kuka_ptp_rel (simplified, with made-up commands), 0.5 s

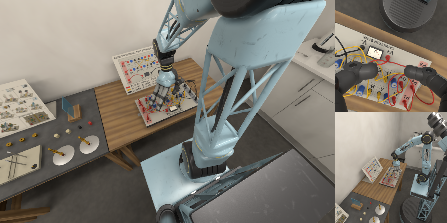R joints 15 4 9 130 -4 57 -114, 442 -51 223, -20 -3 -98, -36 93 4, 40, tips 0 -33 158, 30 124 157, 0 31 160, -30 124 158. Torso joints 509. Base. Camera 5 173 789, 51 -24 -83, -43 -90 0

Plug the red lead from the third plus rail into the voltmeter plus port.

PTP_REL {A1 4.33, A2 -4.37, A3 -4.63, A4 5.55, A5 4.66, A6 -8.26, A7 4.99}
GRIP(40.4)
